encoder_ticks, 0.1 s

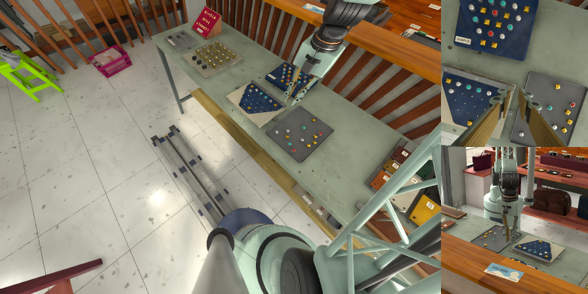R joints -20 28 115 1 36 29, 654 228 938, 0 2 -100, -19 -98 -2, 22. Torso joints 48. Camera 34 243 1457, 38 24 -89, 52 -85 0
1824,2368,3361,2065,2459,2383,22,48

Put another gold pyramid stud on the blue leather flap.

1868,2357,3384,2043,2450,2331,22,48
